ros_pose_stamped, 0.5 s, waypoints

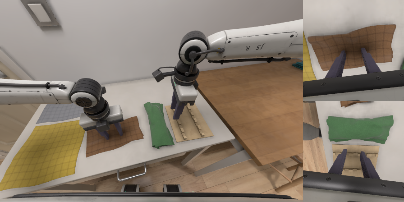R 406 -100 906, 0 -1 -100, 100 6 0, 43. L 343 171 818, 0 0 -100, 31 -95 0, 49. Base. Head 0 48. Camera 149 0 1261, 67 0 -74, 0 -100 0
right_pose: {position: {x: 0.4056, y: -0.0999, z: 0.9065}, orientation: {x: 0.687, y: 0.727, z: -0.002, w: 0.003}}
right_gripper: {position: 0.0425}
left_pose: {position: {x: 0.3428, y: 0.1708, z: 0.8179}, orientation: {x: -0.987, y: -0.158, z: -0.001, w: 0.001}}
left_gripper: {position: 0.0487}
base: {forward: 0.0000, left: 0.0000, turn_left: 0.000}
head: {pan: 0.002, tilt: 0.839}

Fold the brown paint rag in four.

right_pose: {position: {x: 0.4056, y: -0.1000, z: 0.9065}, orientation: {x: 0.687, y: 0.727, z: -0.002, w: 0.003}}
left_pose: {position: {x: 0.3601, y: 0.1372, z: 0.8358}, orientation: {x: -0.987, y: -0.158, z: 0.001, w: 0.006}}
left_gripper: {position: 0.0457}
